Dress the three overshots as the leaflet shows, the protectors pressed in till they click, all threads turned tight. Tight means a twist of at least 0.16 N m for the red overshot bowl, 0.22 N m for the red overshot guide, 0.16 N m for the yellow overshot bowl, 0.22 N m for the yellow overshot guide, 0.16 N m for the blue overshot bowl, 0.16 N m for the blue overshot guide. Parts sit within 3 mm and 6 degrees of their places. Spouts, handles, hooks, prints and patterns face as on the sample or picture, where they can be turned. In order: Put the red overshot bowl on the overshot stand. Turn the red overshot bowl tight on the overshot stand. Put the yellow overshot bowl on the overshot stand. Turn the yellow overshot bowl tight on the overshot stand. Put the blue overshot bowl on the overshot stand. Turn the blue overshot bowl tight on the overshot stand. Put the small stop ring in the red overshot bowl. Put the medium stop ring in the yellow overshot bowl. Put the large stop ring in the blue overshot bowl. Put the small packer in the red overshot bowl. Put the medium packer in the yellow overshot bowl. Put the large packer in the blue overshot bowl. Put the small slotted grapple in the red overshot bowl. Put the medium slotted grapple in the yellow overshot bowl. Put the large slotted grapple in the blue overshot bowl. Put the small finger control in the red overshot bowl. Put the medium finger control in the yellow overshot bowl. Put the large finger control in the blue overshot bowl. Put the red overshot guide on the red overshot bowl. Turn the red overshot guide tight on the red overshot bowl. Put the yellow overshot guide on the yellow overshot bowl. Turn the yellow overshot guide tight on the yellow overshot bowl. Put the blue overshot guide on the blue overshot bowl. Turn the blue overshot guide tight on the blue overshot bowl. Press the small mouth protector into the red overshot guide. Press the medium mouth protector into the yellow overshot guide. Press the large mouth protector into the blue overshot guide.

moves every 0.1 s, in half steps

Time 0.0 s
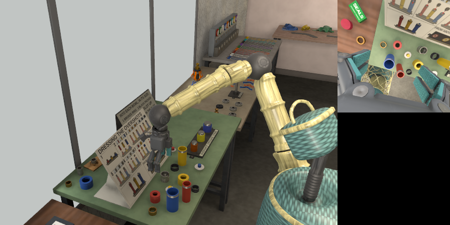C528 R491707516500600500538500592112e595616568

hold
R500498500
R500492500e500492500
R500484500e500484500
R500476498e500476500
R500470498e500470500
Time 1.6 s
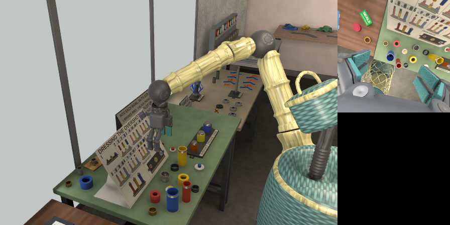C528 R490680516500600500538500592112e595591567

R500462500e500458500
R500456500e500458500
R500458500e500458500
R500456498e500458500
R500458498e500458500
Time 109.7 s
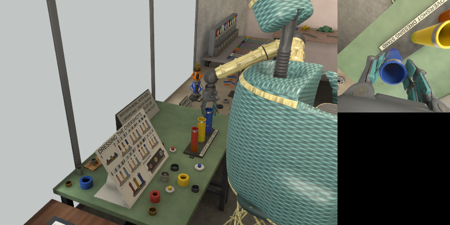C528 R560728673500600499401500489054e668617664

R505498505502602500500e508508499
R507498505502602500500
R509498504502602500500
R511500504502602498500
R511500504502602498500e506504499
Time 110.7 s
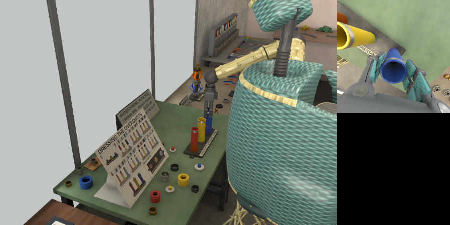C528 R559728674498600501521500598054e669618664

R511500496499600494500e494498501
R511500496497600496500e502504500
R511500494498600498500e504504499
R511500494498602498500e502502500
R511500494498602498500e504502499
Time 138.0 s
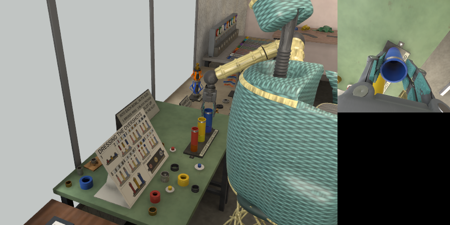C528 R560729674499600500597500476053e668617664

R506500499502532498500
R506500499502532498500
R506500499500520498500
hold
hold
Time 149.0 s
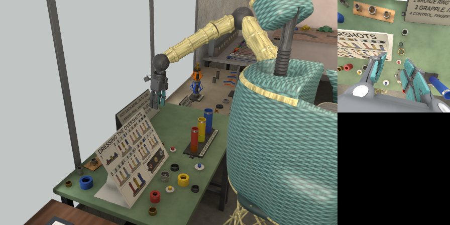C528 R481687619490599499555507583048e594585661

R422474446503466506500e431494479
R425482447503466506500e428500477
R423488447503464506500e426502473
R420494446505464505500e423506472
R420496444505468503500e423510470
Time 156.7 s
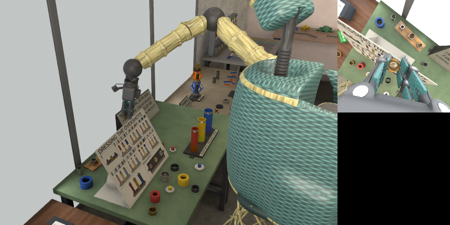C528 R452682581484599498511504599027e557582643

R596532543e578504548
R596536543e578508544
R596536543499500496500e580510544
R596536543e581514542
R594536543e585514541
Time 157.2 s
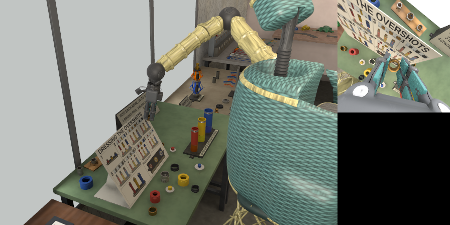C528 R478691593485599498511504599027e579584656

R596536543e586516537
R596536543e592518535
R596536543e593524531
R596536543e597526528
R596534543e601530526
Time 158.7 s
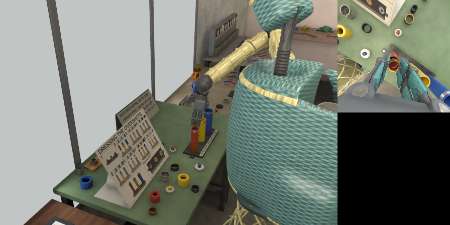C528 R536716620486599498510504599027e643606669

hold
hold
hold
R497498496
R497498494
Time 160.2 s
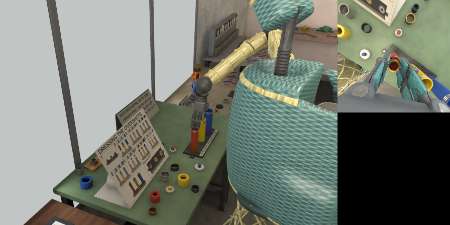C528 R536718619486599498510504599027e640606669

R500508500
R500508498
R500508498
R500506500
hold
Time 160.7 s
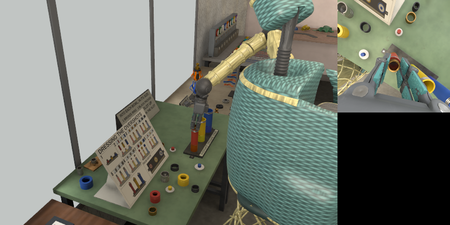C528 R536720620486599498510504599027e639606670

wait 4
R502500498
hold
hold
hold
R500498498500500500511
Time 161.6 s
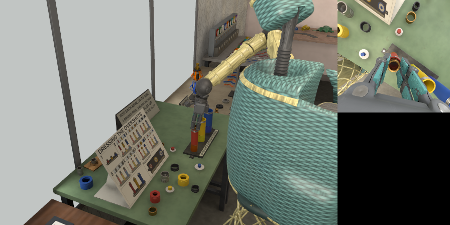C528 R536720619485599498511504599027e639607670

hold
hold
hold
R498490500
R498474498
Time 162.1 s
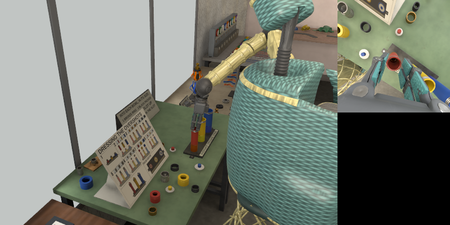C528 R536719619485599498511504599039e640606669

R490464480500500498517e494486499
R478466449
R463484424
R455508411502498498500e376476499
R453524405e363490496
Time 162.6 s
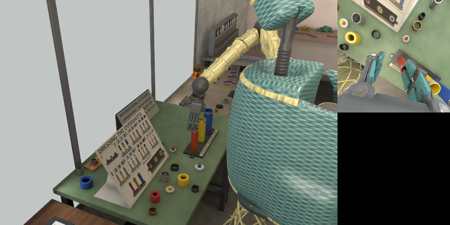C528 R530714605487599498510503599056e623600669

R455528405500500498500e360498490
R458528406499500496500e361504486
R458526406e361510474
R455528405500500498500e364516469
R455528405500500498500e366522460
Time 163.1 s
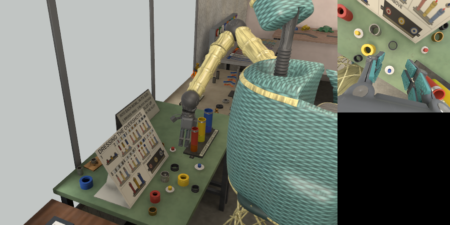C528 R518722580490600499510502599056e585601664

R455528405500500498500e374526459
R455528405500500498500e377530450
R456528407499500496500e381530443
R456528407e389532440
R455528405500500498500e394534435
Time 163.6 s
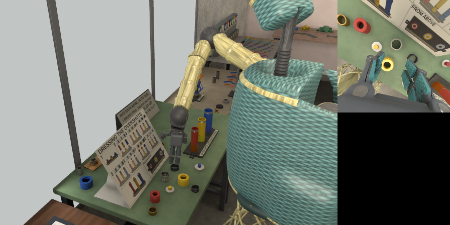C528 R506730554494600499510502599056e551609649

R458528406500500498500e401536431
R458526406500500498500e409538430
R458526406499500496500e415536429
R456528407e421538425
R456528407500500498500e426540422
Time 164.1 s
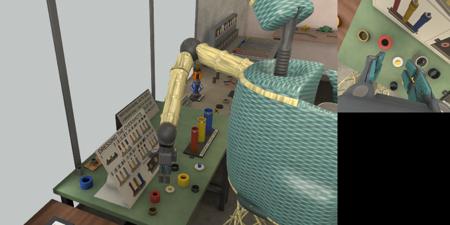C528 R495738529497600500511501599056e526618630

R458528406500500498500e432540421
R458528408500500498500e438538420
R461532414500500498500e445538423
R463536424e454544429
R475538446500500500500
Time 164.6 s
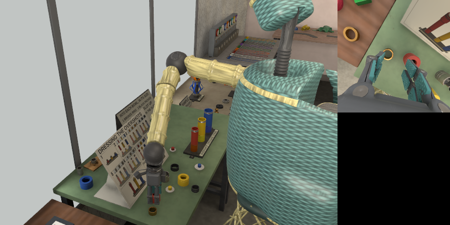C528 R484746505500600500511500599056e509629608

R489536476
R497522496
R500510502
hold
hold
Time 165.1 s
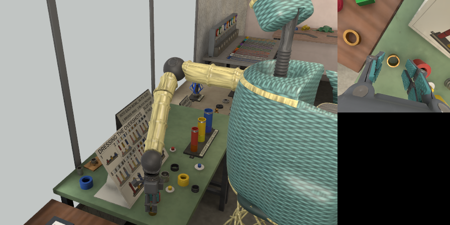C528 R483751502500600500511500599056e507633604

R500514500
R502528500
R502534498e497526493
R501528496e500528498
R502516498
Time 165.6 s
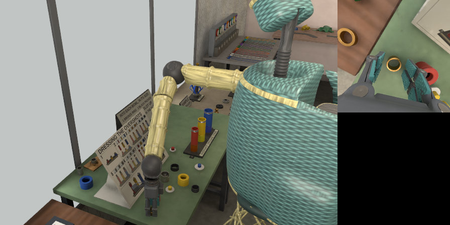C528 R483758501500600500511500599056e507638603

hold
hold
R500498500500500500475
hold
hold
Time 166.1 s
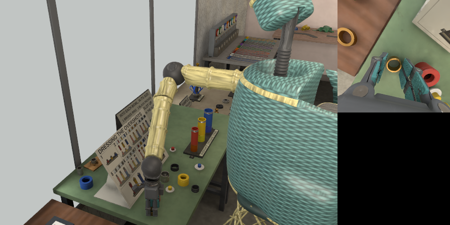C528 R483758502500600500511500599036e507639603

hold
hold
R500500500500500500494
hold
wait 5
R500484500
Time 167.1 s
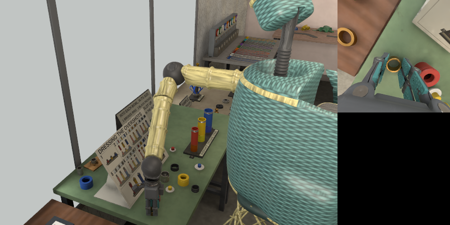C528 R483758502500600500511500599035e507639603

R500462502
R504434509
R510416520e518442531
R522430551e536450558
R535454579e548460572
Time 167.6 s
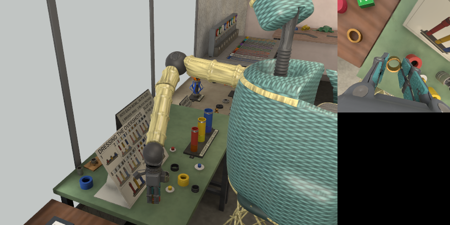C528 R485742507499600500511500599035e511626610

R542470594e558462581
R544472593e562462578
R542472592e568466579
R542472592e574464578
R542472594e577462571
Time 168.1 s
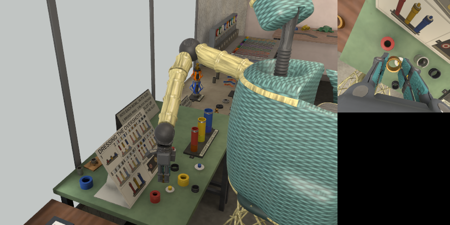C528 R496734532499600499511501599035e529616632

R543472596e582462570
R542472594e588466569
R542472592e591468562
R542470592e597468559
R542472594e602470554
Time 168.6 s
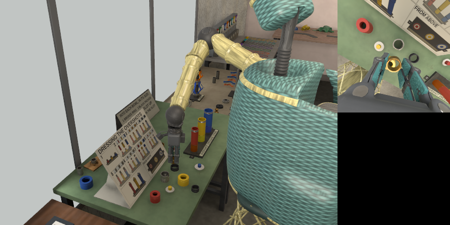C528 R508727557499600499511501599035e554607651

R542472594e610472554
R542472592e613474550
R542472592502500498500e614476543
R542472592e615480535
R542470594e620482530
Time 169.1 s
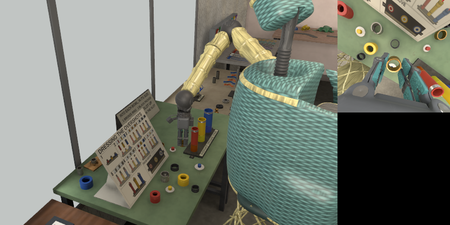C528 R519719583500600499511501599035e585601664

R542472594e621488526
R542476594e622494522
R542480594e621502516
R543486596e618508510
R543492598e615514507
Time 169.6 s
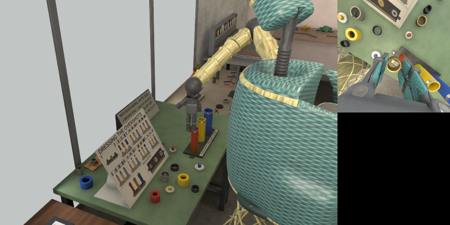C528 R530713608500600499511501599035e619600669

R543498598e611520503
R545500595e606526498
R543500596e597528494
R543500596e592528491
R540500592e581528489
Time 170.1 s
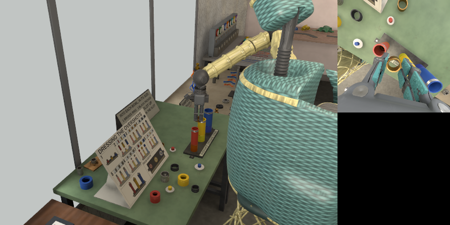C528 R542713634499600499511501599035e648608668

R535502579e567526489
R522510553502500498500e538518495
R511516526
R502512510
hold
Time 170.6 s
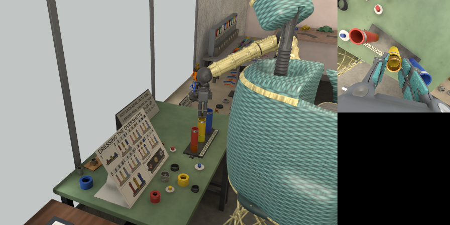C528 R548716646500600500511500599035e658612667

hold
R500498498
hold
hold
R498498498
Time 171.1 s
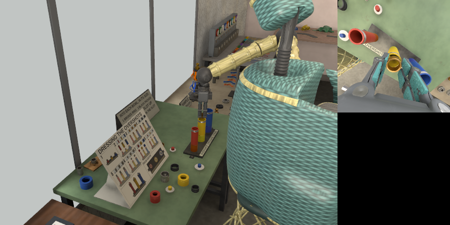C528 R548716646500600500511500599035e657612667

R497498496
hold
R500498498
hold
hold
R500500498
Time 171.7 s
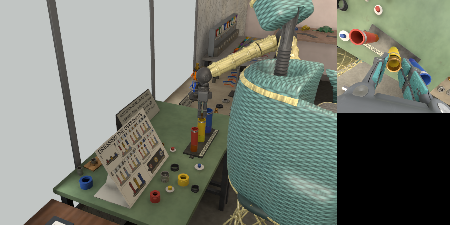C528 R547715646500600500511500599035e657612667

R500504498
R500508498
R502510498
R502508498
R500508498
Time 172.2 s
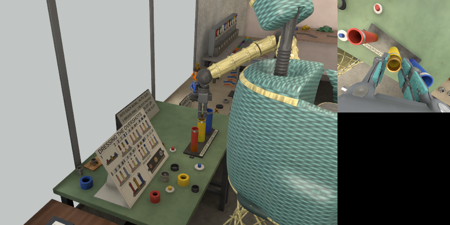C528 R548717646500600500511500599035e656612667

R500510498
R500510498
R500510498
R500510500
R498506500
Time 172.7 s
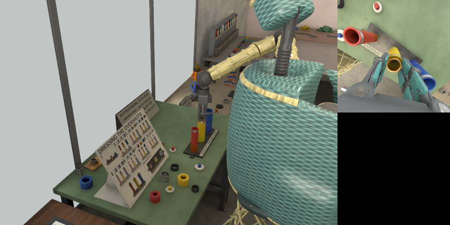C528 R548720646500600500511500599035e655613668

hold
hold
R500498498500500500511
hold
hold
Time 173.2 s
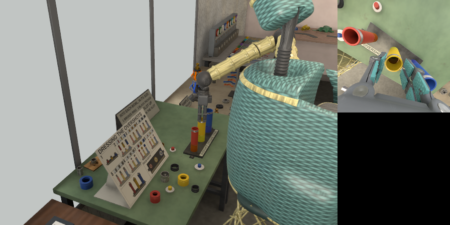C528 R548721646500600500511500599046e655612668

hold
R500498500
R498484498
R493466497500500500517
R468454492
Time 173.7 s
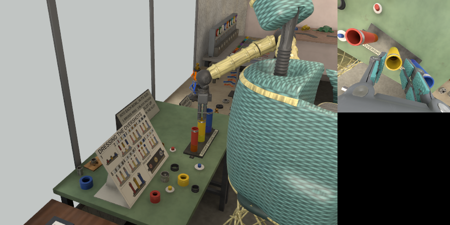C528 R547717646500600500511500599047e656611667

R438456483e443468509
R412474478
R400496476
R397504475
R399504474500500502500e384482502
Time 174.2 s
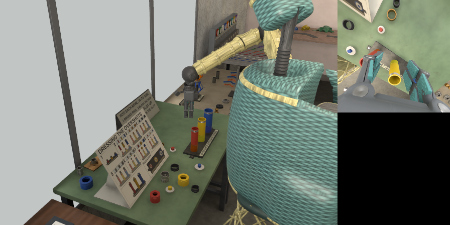C528 R525712641501600500511500599063e630602669

R400504476e392490498
R400504478e395492494
R401506480e396496489
R404510479e402502486
R420530485e412514488
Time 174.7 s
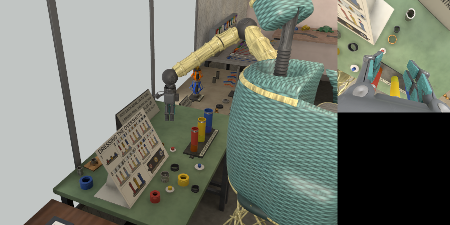C528 R498714635501600500511500599063e600600667

R437552492e423528490
R465572500e446538496
R491584504e470544502
R503588504e476546503
R504588501e478546502
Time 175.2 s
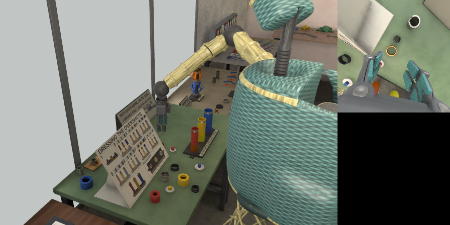C528 R490733634501600500511500599063e586610666

R499586494e469544498
R495578487e469540496
R495558485e473534495
R497538486e483524497
R499516492
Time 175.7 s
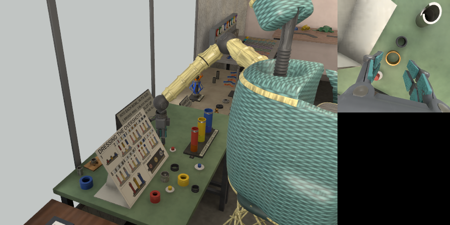C528 R488751631500600500510500599063e579620665

hold
hold
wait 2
R502500500
hold
hold
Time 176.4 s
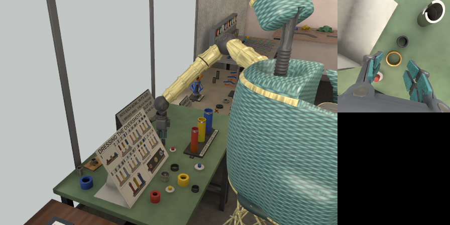C528 R489751631500600500511500599063e579620665

R500498500
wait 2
R494514499
R487528498
R489532498
R493528497
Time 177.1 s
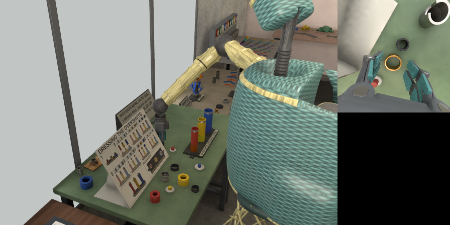C528 R487756631500600500511500599063e575622664

R500516498
hold
hold
R500498500502500500475
hold
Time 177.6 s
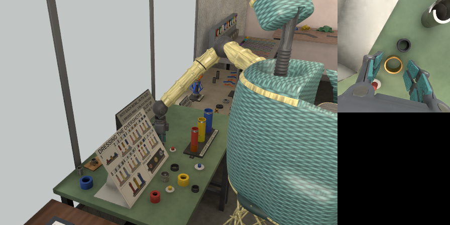C528 R487758631500600500511500599061e574623664

R500500498500500500500
R500500498
hold
R500500500500500500495
Re507504503
hold
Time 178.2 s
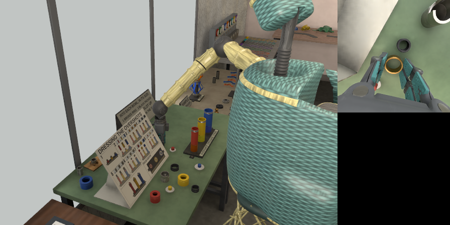C528 R487758631500600500511500599043e575624664

hold
R500482500
R500458502
R501426506e525460505
R505404507e540452509
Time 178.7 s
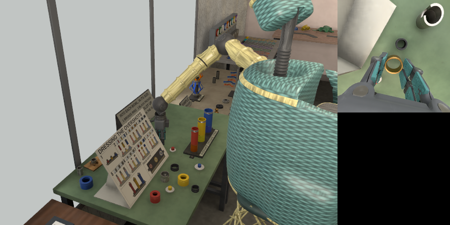C528 R487750632500600500511500599043e578619665

R503392504e538446505
R502392498e535442502
R508392500e539444501
R524400510e554450504
R552426527e578468512
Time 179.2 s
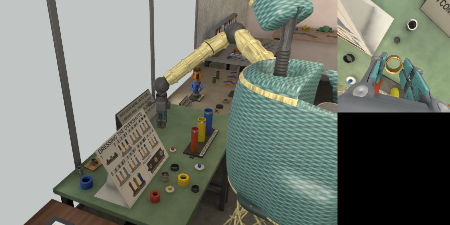C528 R490722633500600501511500599043e590604666

R575456543
R589478550
R591488552e609502514
R593490551e612512511
R595490551e615514507
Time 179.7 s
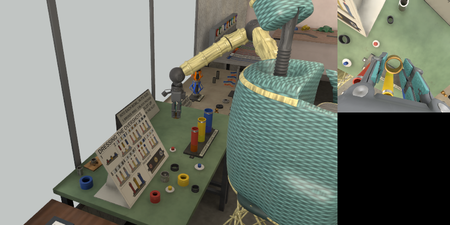C528 R513715646499600500511500599043e619603670

R596492553500500498500e612516501
R594494553e613520497
R594494553e610526491
R594498553e612532487
R594498553e613540483
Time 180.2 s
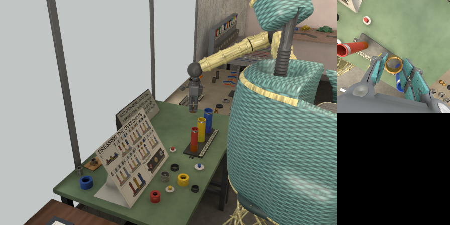C528 R538713661500600500511500599043e650609668

R594500553
R589500550
R578502544
R552510529
R525516514
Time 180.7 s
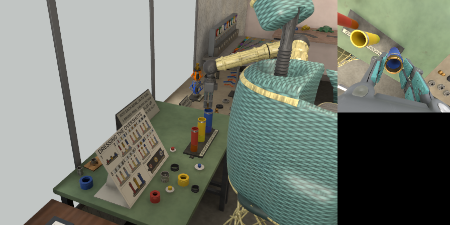C528 R559714673499600500511500599043e674621662

R507512505
hold
R500498498
hold
hold
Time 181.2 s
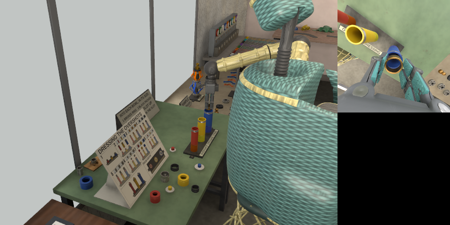C528 R560715674500600500511500599043e675621662

R498502498
R497506496
R497508496
R499508496
R500508498
